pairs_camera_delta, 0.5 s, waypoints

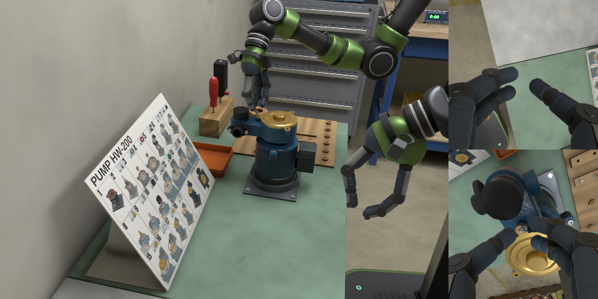R 85 -125 1187, 6 90 42, 54 -38 75, 14, tips 0 -16 146, 12 15 147, -12 15 147. L 226 89 720, -37 89 27, -83 -45 33, 13, tips 0 15 145, 12 -14 147, -12 -15 147. Base. Camera 740, 2 -85 -52

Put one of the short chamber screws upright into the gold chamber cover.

R: position x=-4 y=+0 z=+8 rotation rx=-14.5 ry=-7.6 rz=-6.9 grip=-1 thumb thumb_x=+0 thumb_y=+0 thumb_z=+0 index index_x=+0 index_y=-1 index_z=+0 middle middle_x=+0 middle_y=+0 middle_z=+0 | L: position x=+0 y=+0 z=+0 rotation rx=-0.1 ry=+0.0 rz=+0.0 grip=-1 thumb thumb_x=+0 thumb_y=-1 thumb_z=-1 index index_x=+0 index_y=+0 index_z=+0 middle middle_x=+0 middle_y=+0 middle_z=+0 | base forward=+0 left=+0 turn_left=+0.0
